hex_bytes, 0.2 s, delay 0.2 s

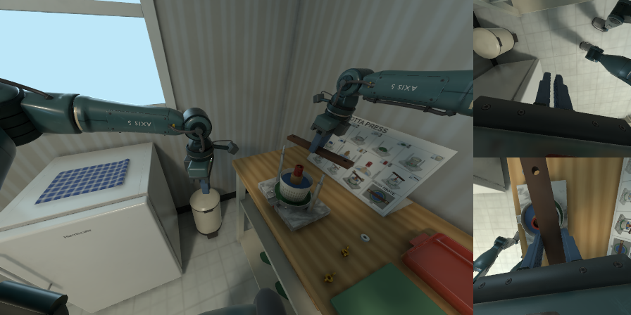R 270 272 458, -10 98 16, 85 0 53, 31. L -93 349 345, 0 100 1, -1 1 -100, 8. Base. Head 10 34. Camera 1393, 0 57 83, 100 0 0

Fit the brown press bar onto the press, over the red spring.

8187FD81380C811821FF3800800800800800800EB3800800800800800
